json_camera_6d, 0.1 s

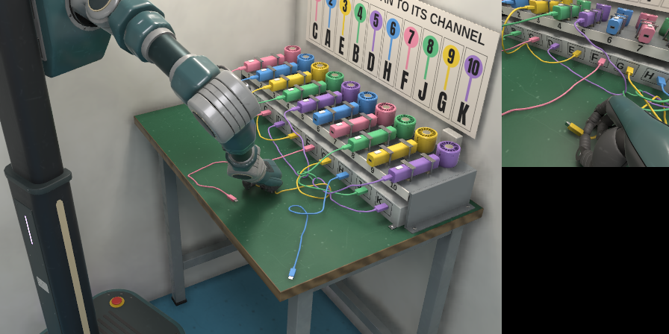R 9 49 1554, -27 54 79, 82 -31 49, 0, tips 19 40 105, 19 54 107, 7 45 63, -10 43 56, -22 42 51. Base. Camera 892, 0 -83 -55
{"arm": {"position": [0.009, 0.049, 1.554], "rotation": [-0.507, -0.782, 0.362, 0.818, -0.305, 0.487], "gripper": 0.000, "thumb": [0.019, 0.040, 0.105], "index": [0.019, 0.054, 0.107], "middle": [0.007, 0.045, 0.063], "ring": [-0.010, 0.043, 0.056], "little": [-0.022, 0.042, 0.051]}, "base": [0.000, 0.000, 0.000]}

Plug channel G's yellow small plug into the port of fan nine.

{"arm": {"position": [0.007, 0.041, 1.547], "rotation": [-0.529, -0.774, 0.348, 0.800, -0.319, 0.508], "gripper": 0.000, "thumb": [0.020, 0.057, 0.095], "index": [0.023, 0.038, 0.097], "middle": [0.007, 0.045, 0.063], "ring": [-0.011, 0.043, 0.056], "little": [-0.021, 0.042, 0.051]}, "base": [0.000, 0.000, 0.000]}
